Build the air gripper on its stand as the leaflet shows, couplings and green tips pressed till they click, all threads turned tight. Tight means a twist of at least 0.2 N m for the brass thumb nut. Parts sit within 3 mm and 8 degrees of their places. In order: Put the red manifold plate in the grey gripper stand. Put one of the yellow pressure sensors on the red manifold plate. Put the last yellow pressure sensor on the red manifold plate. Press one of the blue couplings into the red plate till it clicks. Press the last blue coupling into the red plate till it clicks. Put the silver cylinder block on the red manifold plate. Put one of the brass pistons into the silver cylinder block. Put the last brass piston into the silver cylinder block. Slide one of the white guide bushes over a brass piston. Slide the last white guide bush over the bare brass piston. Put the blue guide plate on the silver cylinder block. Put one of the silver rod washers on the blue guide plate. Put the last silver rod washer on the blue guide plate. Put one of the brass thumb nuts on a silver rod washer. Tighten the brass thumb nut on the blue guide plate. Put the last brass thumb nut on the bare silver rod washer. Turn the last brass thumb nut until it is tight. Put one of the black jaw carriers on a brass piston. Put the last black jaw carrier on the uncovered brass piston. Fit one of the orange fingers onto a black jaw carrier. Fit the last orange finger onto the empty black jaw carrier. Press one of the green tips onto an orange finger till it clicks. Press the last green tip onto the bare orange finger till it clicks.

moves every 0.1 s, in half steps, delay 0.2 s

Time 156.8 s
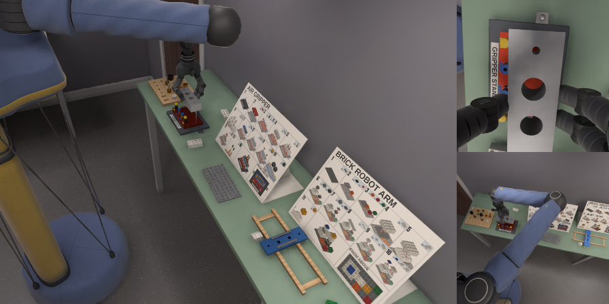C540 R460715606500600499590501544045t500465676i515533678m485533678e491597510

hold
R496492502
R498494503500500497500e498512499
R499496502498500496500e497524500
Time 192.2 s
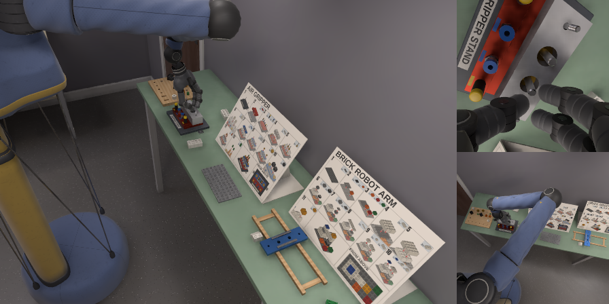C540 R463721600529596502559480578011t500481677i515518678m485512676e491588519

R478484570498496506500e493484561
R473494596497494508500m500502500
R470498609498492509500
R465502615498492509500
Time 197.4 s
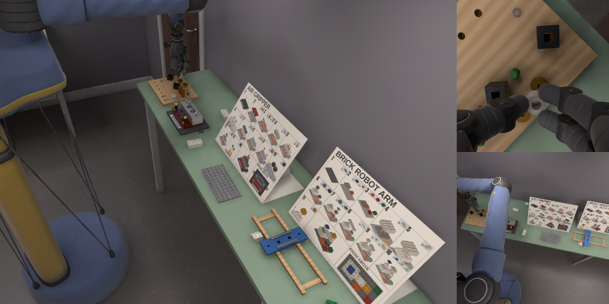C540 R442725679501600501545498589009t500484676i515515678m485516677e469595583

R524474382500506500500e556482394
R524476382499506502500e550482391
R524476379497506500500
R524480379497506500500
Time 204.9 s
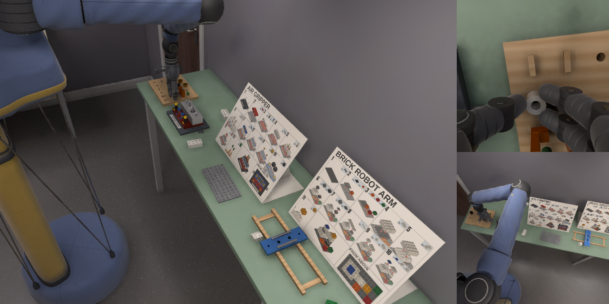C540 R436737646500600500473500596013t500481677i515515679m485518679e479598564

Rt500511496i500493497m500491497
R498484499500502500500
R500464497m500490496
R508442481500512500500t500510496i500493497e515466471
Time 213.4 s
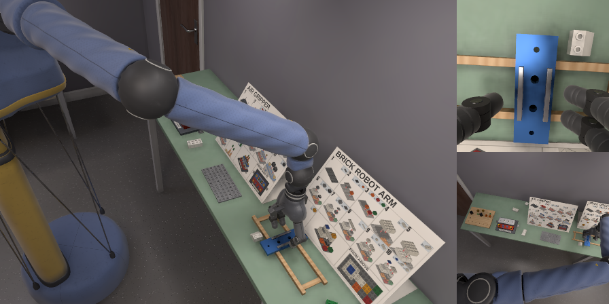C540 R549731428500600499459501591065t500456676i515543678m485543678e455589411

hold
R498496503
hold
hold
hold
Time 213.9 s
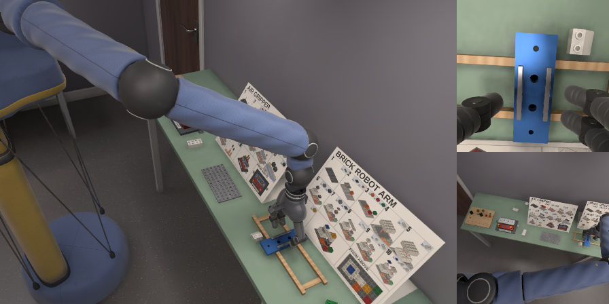C540 R549731428500600499459501591065t500456676i515543678m485543678e455589412

R494506501502500501500
R493518502
R496520502
R497516500
R496520499
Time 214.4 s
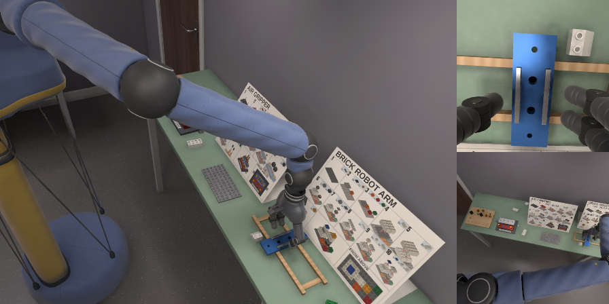C540 R549734429499600500459500591065t500456676i515543678m485543678e457590413

R496526499
R497518500501500498500
hold
hold
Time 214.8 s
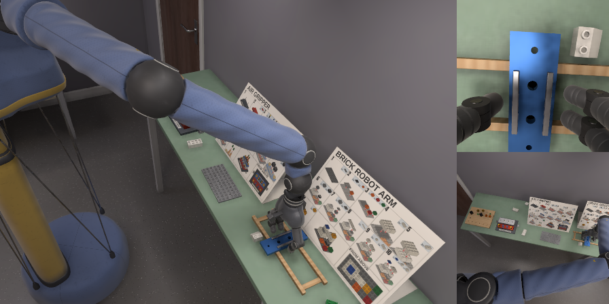C540 R549740428499600500459500591065t500456676i515543678m485543678e458591415

hold
hold
hold
hold
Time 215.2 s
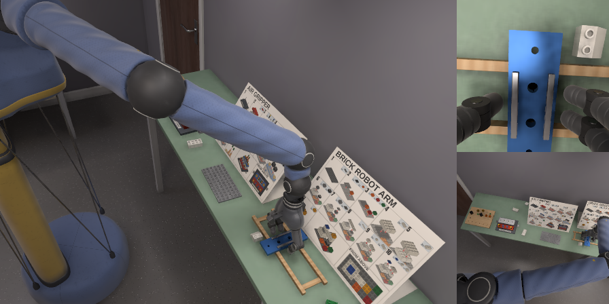C540 R549740429500600500459499591065t500456676i515543678m485543678e458591415

R497494500
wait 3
Rt500505500i500495500m500495500
hold
Rt500505500i500495500m500495500
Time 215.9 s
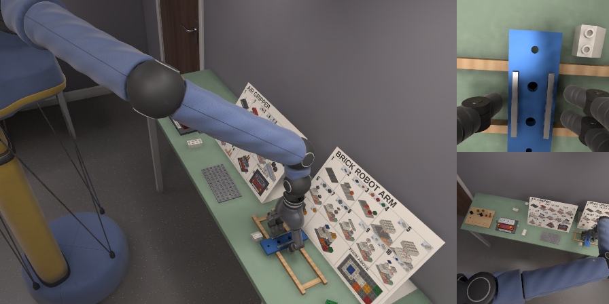C540 R549740428500600500459499591064t500456676i515543678m485543678e458591415

Rt500505500i500495500m500495500
Rt500505500i500495500m500495500
Rt500505500i500495500m500495500
Rt500499500i500495500m500495500
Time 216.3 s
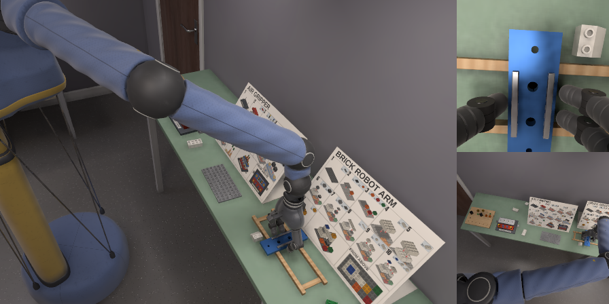C540 R549740428500600500459499591052t500462677i515536678m485536678e458591415

Rt500499500i500495500m500499500
Rt500508498i500495499m500495499
Rt500523494i500487496m500486496
Rt500534488i500477493m500476493
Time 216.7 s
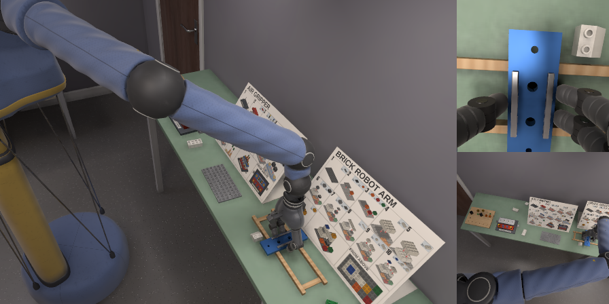C540 R549740429500600500459499591050t500462677i515533678m485534678e458591415

Rt500536486i500474491m500473491
R494486501i500473491m500472491
R494470501
R481462505
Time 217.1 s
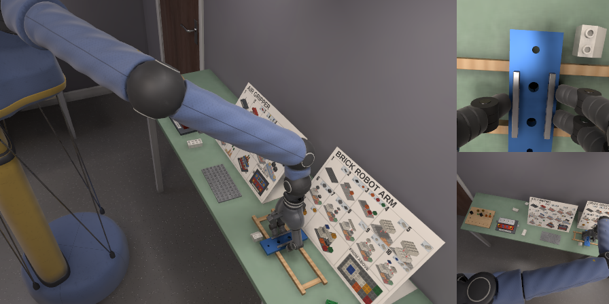C540 R549740428500600500459499591045t500465676i515533678m485533678e458591415

R455462513
R431466530
R419468551
R413472572e467500471
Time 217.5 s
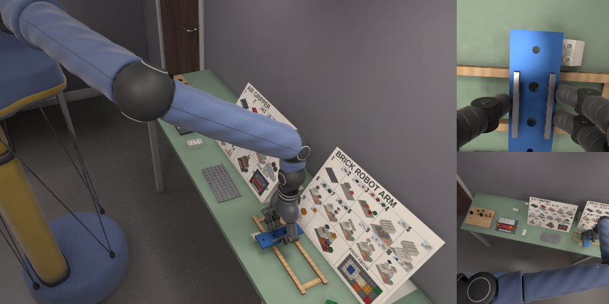C540 R541733432500600500459500591045t500465676i515533678m485533678e450588406

R417476583e478506480
R424480590e487506490
R429482594
R430484595500502503500
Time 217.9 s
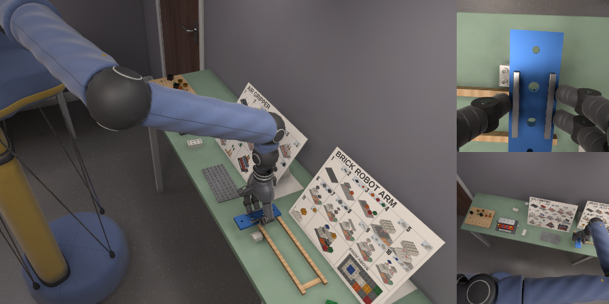C540 R523728449501600500459500591045t500465676i515533678m485533678e442588399

R432484599500506503500
R435484602502516501500
R438484601502526501500
R442486602502534501500
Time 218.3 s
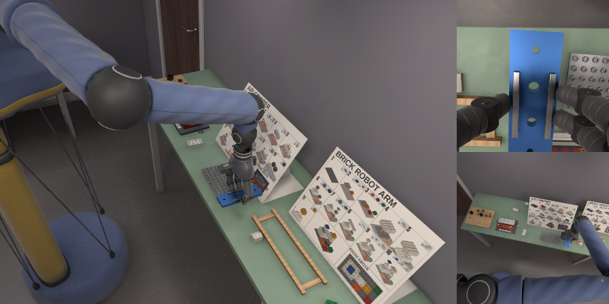C540 R509725471500600500465501594045t500465676i515533678m485533678e444587401

R446486605502540501500
R447486606502542501500
R448486604502542501500
R449486607502544501500
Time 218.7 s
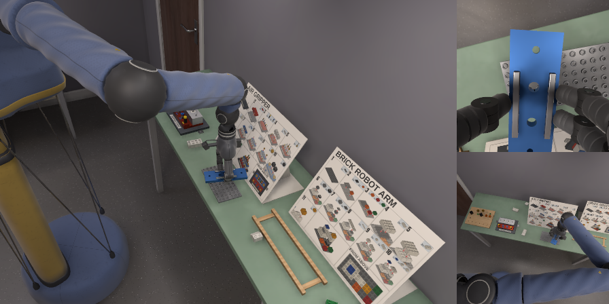C540 R498723493500600500493500600045t500466676i515533678m485533678e452588408

R452486607502544501500e558500566
R455486609502544501500
R456484611500544500500
R455486609500542500500
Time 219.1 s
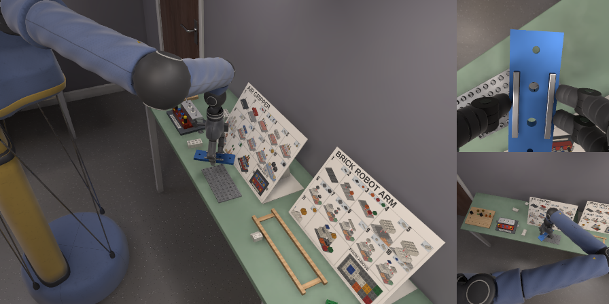C540 R488721517500600500526500596045t500466676i515533678m485533678e465588423

R458486612502542501500e555500592
R458488612502544501500e553502600
R462488610502542501500e547504598
R462486613502542501500e544506606
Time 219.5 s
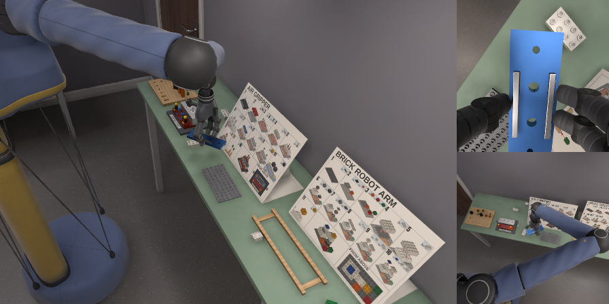C540 R479719541500600499556500583045t500466676i515533678m485533678e477588444

R463486611500544500500e540506611
R465488612500544500500e536504612
R467490614503540500500e528508613
R468492612503532500500e522508611
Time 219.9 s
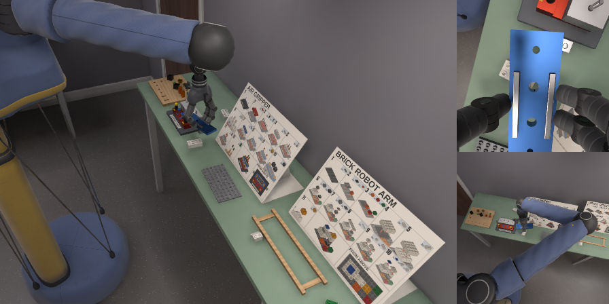C540 R472717566500600499580501560045t500466676i515533678m485533678e487589470

R468492612501524498500
R468496609500514500500
R468502605
R470508591e502514591
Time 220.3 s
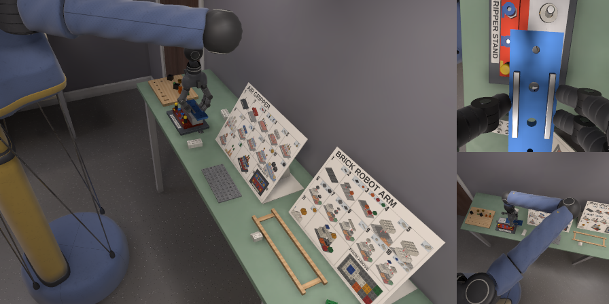C540 R465717591500600499590500544045t500466676i515533678m485533678e491591496

R472516562e499512566
R478516534
hold
R497496500
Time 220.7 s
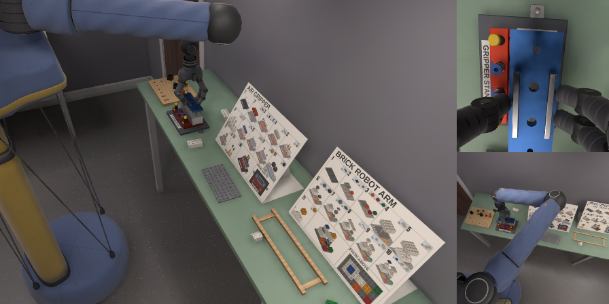C540 R460720606500600499590501544045t500466676i515533678m485533678e491593513

hold
R497496500
hold
hold
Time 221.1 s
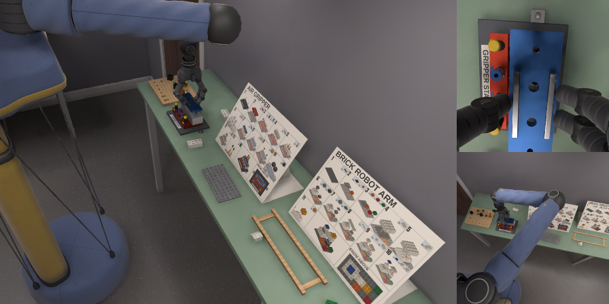C540 R460721606500600500590500544045t500466676i515533678m485533678e491594513

hold
R498498499
hold
R496496499
hold
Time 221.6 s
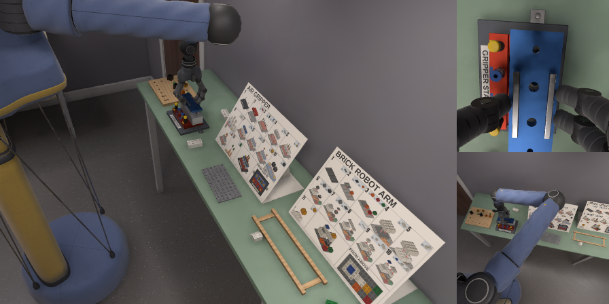C540 R460721606500600500590500544045t500466676i515533678m485533678e491594513

hold
R499496502501502498500e498514496
R500498500e498520493
Re499514492
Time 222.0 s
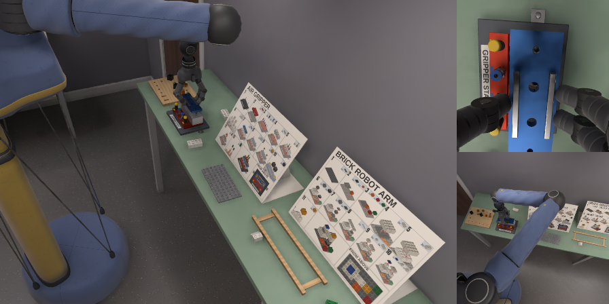C540 R460721606500600500590500544045t500466676i515533678m485533678e491595512

R498500499
R497510500
R496518502498500499500
R496512502
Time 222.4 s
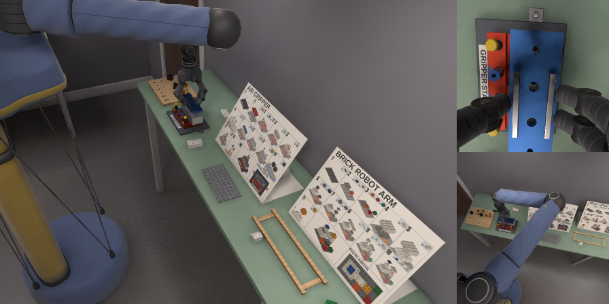C540 R460722606500600500590499543045t500466676i515533678m485533678e491597511

R497502500
hold
hold
hold
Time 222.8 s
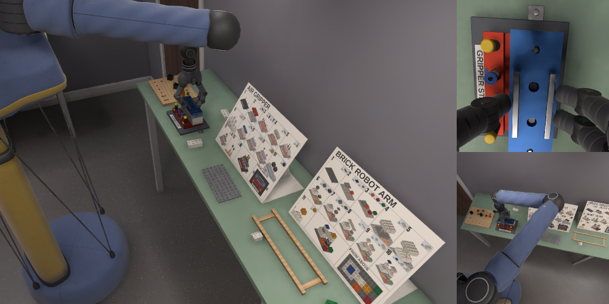C540 R460725606501600499590500543045t500466676i515533678m485533678e491598512

hold
R497510500t500534488i500472491
R497522500
R497516500
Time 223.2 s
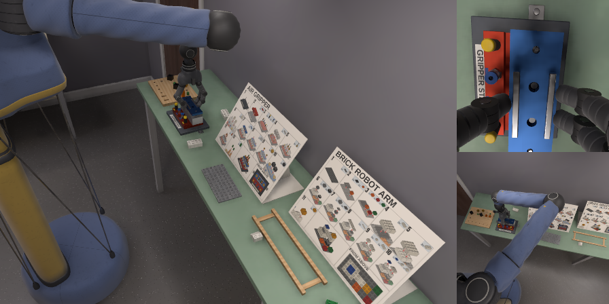C540 R460726606501600499590499543045t500466676i515533678m485533678e491599513

hold
hold
hold
R496498499t500518495i500485496m500485496
Rt500499500i500499500m500499500
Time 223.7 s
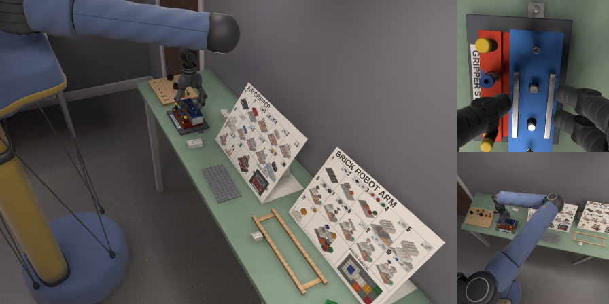C540 R460728606501600499590499543045t500465676i515533678m485533678e491601513

R497498500t500498500i500501500m500501500
Rt500498500i500503500m500503500
Rt500497500i500504500m500504500
Rt500495500i500506500m500506500
Rt500495500m500504500
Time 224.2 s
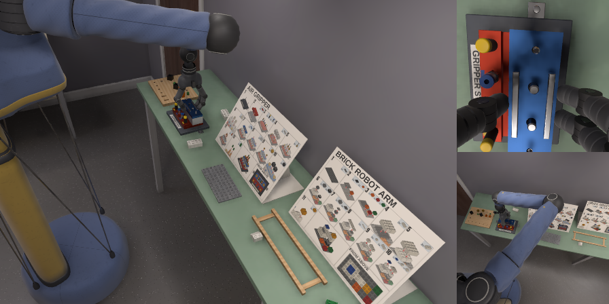C540 R460728606501600499590499543051t500462676i515536678m485536678e491601513

Rt500497500i500503500
hold
hold
R497482500
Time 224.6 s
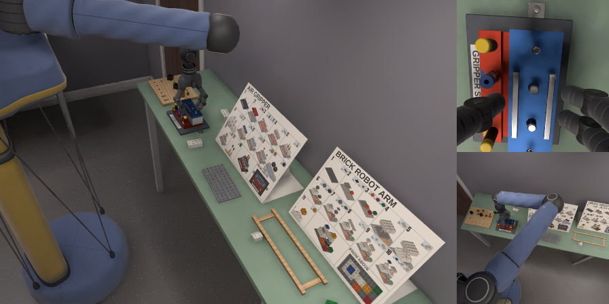C540 R460729606501600499590499543060t500458676i515540678m485540678e491601513

R497458500
R496456499
R496476499
hold
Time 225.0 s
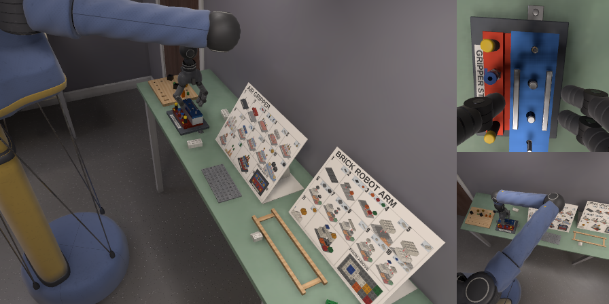C540 R460722606501600500590499543060t500458676i515540678m485540678e491598512

hold
hold
R495488503500492500500t500508500i500492500m500492500
R491476511500480500500t500512500i500488500m500488500e501484508
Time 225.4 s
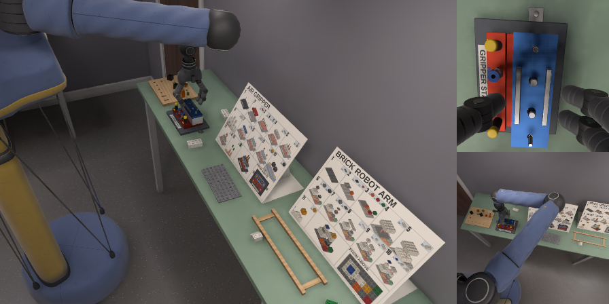C540 R460722606501600499590499543060t500458676i515540678m485540678e491598512

R489474524500458500500t500508500i500493500m500494500e500476526
R484480536500438500500t500508499i500493499m500493499
R480484548498422499500t500502500i500497500m500497500
R478490554498412499500t500508498i500493498m500493498
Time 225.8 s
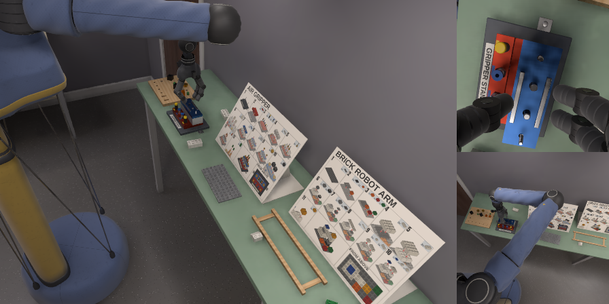C540 R458718611501600500573499568041t500468676i515531678m485531678e491593517

R474494559499408502500t500518494i500486496m500486496e492486565
R474496559499408502500t500503500i500498500m500498500e491480567
R476498557500408500500t500494503i500504502m500504502e488486567
R474500556500408500500t500489504e487486566
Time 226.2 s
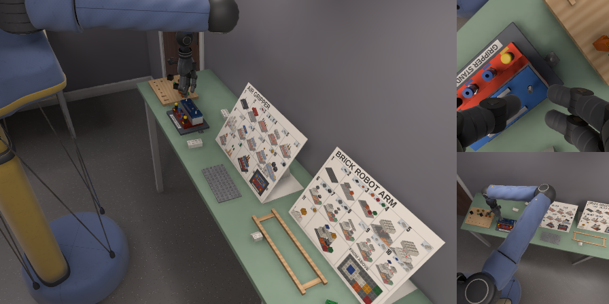C540 R454717624500600499513501599017t500481673i515521675m485521675e489590532

R476500557500406500500
R476504560500406500500
R476506557500408500500
R474506559500408500500
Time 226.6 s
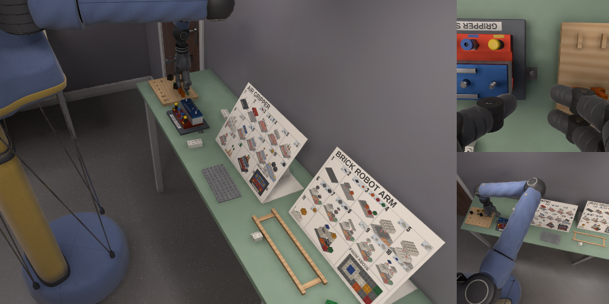C540 R449718636500600499445501584035t500470677i515528678m485528678e486587547

R476506557500408500500e476478570
R477508555500406500500e474476569
R477508558503408500500e473480563
R474510559502406501500
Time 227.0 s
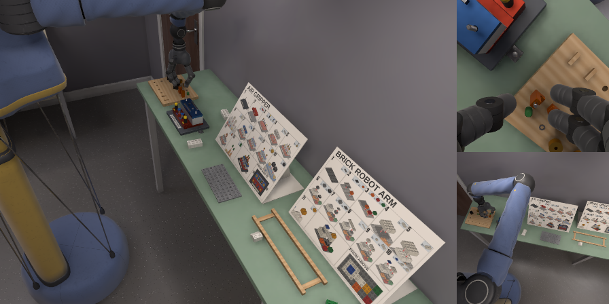C540 R445720649500600499404501528036t500470677i515528678m485528678e480582562

R477510555500408500500
R476514553500408500500
R478514554503408500500e461484563
R480516548501410498500e461482563
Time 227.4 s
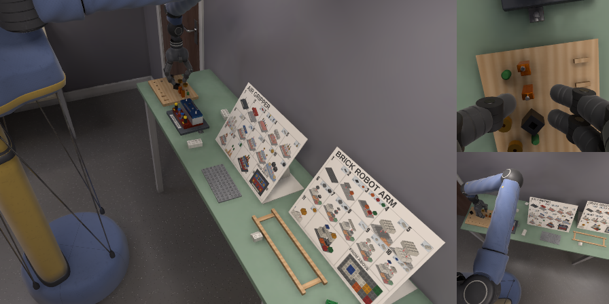C540 R440723662500600499409499458036t500470677i515528678m485528678e473579577

R482514539500416500500e462488554
R487510533502428501500e467486545
R487518520502448501500e481502528
R493508515503468500500
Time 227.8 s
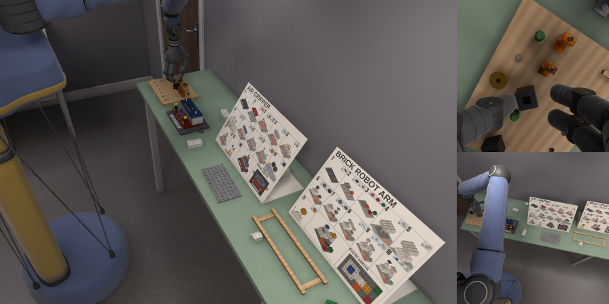C540 R436728670500600498452498412036t500470677i515528678m485528678e464575589

R495510503501486498500
hold
hold
R497496500500500500500
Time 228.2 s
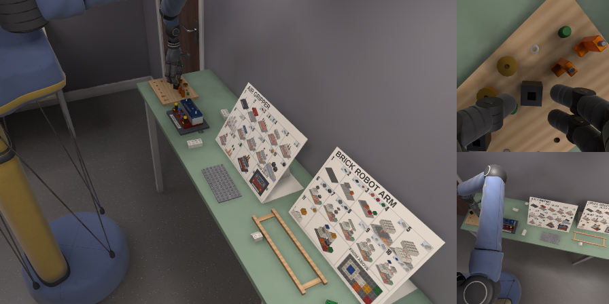C540 R436730673500600500465500406036t500470677i515528678m485528678e463575592

hold
R497498500
R497506500500498500500
R497512500500496500500
R497514500e502524501
R497512500e504534495
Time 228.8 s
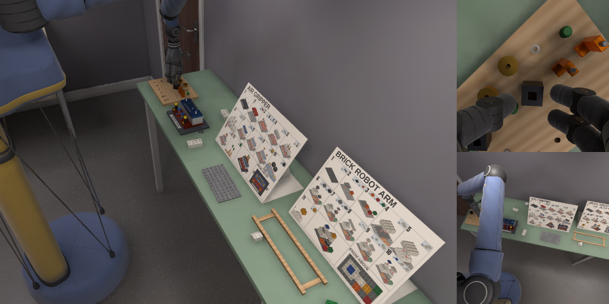C540 R436731673500600499467499406036t500470677i515528678m485528678e462576592

R498520499e508544493
R495528496e504548498
R499512502e500524500
R496506499e498512506
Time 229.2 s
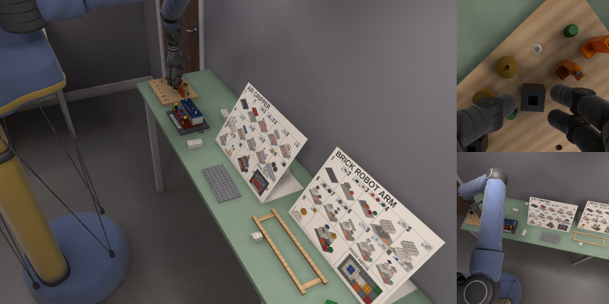C540 R436735672500600499467499406036t500470677i515528678m485528678e464583591

R497498500500500500500
R497496500
hold
Rt500504500i500495500m500495500
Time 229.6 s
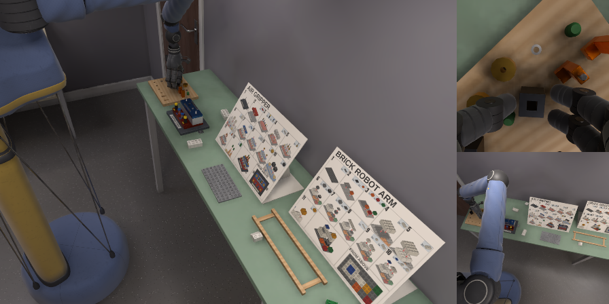C540 R436737673500600499467499406036t500470677i515528678m485528678e464584591

Rt500505500
Rt500505500i500495500m500495500
Rt500505500i500495500m500494500
Rt500505500i500495500m500495500
